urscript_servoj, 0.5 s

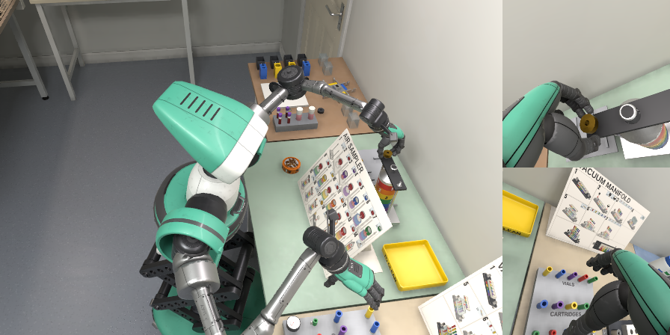R joints 88 60 -47 122 -109 100 -129, 475 -214 248, 0 0 -100, 100 0 0, 96, tips 15 -12 123, 21 106 124, 4 106 125, -13 107 122, -28 104 102. L joints 132 64 -108 102 72 -87 70, 557 342 223, 0 0 -100, -83 -56 0, 34, tips 15 -23 124, 24 -71 125, 6 -72 126, -10 -40 64, -21 -38 57. Torso joints 216. Base. Camera 336 -745 1188, -16 67 -72, 97 25 2
servoj([1.5339, 1.0528, -0.8267, 2.1265, -1.9071, 1.7486, -2.2461]) # right
rq_move(0) # right
set_thumb([0.015, -0.012, 0.123]) # right
set_index([0.021, 0.106, 0.124]) # right
set_middle([0.004, 0.106, 0.125]) # right
set_ring([-0.013, 0.107, 0.122]) # right
set_little([-0.028, 0.104, 0.102]) # right
servoj([2.3075, 1.1121, -1.8792, 1.7826, 1.2545, -1.5099, 1.2240]) # left
rq_move(165) # left
set_thumb([0.015, -0.023, 0.124]) # left
set_index([0.024, -0.071, 0.125]) # left
set_middle([0.006, -0.072, 0.126]) # left
set_ring([-0.010, -0.040, 0.064]) # left
set_little([-0.021, -0.038, 0.057]) # left
set_torso([0.216])
set_base([0.000, 0.000, 0.0000])

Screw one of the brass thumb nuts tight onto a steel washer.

servoj([1.5302, 1.0507, -0.8186, 2.1282, -1.9076, 1.7535, -2.2461]) # right
servoj([2.2858, 0.7824, -1.9703, 1.4724, 1.3671, -1.9326, 1.9893]) # left
rq_move(164) # left
set_thumb([0.016, -0.023, 0.124]) # left
set_index([0.024, -0.072, 0.125]) # left
set_ring([-0.010, -0.040, 0.065]) # left
set_little([-0.021, -0.039, 0.058]) # left
